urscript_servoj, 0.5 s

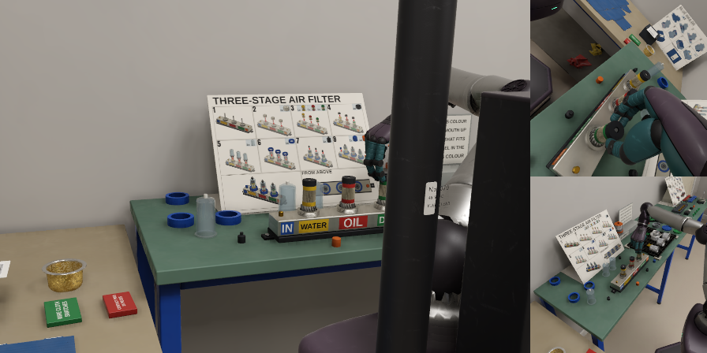R joints 64 60 72 53 -19 104 -101, 513 -240 120, 0 0 -100, -7 100 0, 23, tips 15 27 124, 24 66 125, 6 65 126, -10 40 66, -21 39 60. Torso joints 585. Base. Camera -508 519 409, 88 -41 -23, -41 -91 2
servoj([1.1105, 1.0395, 1.2583, 0.9330, -0.3322, 1.8199, -1.7625])
rq_move(193)
set_thumb([0.015, 0.027, 0.124])
set_index([0.024, 0.066, 0.125])
set_middle([0.006, 0.065, 0.126])
set_ring([-0.010, 0.040, 0.066])
set_little([-0.021, 0.039, 0.060])
set_torso([0.585])
set_base([0.000, 0.000, 0.0000])

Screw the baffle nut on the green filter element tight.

servoj([1.2059, 0.9990, 1.2694, 1.0478, -0.2858, 1.6469, -1.5805])
rq_move(244)
set_thumb([0.019, 0.060, 0.111])
set_index([0.022, 0.051, 0.120])
set_middle([0.006, 0.048, 0.118])
set_ring([-0.010, 0.040, 0.061])
set_little([-0.020, 0.039, 0.055])
set_base([0.000, 0.000, 0.0001])
